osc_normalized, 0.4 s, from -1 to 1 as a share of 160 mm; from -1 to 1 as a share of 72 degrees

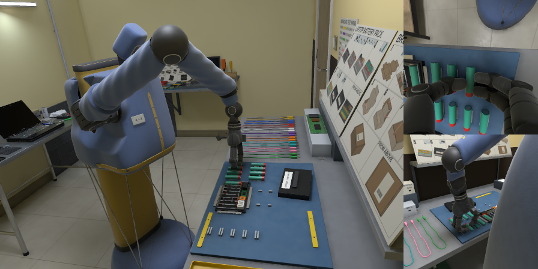R 584 108 821, 9 -20 -98, -39 89 -22, 11, tips 0 -18 159, 15 15 160, -15 15 160. Base. Camera 1243 -868 1454, -61 71 -36, 78 62 -10

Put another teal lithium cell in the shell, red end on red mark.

[0.016, -0.027, 0.171, 0.011, 0.002, 0.000, 1.00, 0.000, 0.000, 0.000, 0.000, -0.009, 0.001, 0.000, 0.000, 0.000, 0.000, 0.000, 0.000]
